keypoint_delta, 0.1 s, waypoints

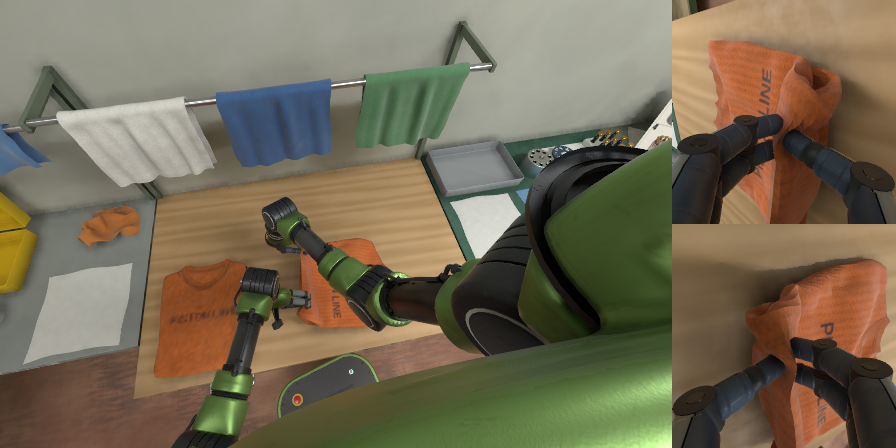R -115 905 420, 43 90 4, 90 -43 9, 1, tips 0 -7 142, 12 11 146, -12 11 146. L -98 903 242, 60 79 8, -79 61 -8, 0, tips 0 7 142, 12 -9 145, -12 -10 145. Base. Head -25 60. Camera 1813, 0 87 50, 100 0 0

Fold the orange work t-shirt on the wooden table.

R468531497494503498487508496t500516492i500484493m500484492 L461538494507494503506493501t500485492i500514494m500514493 B501501501 E501500
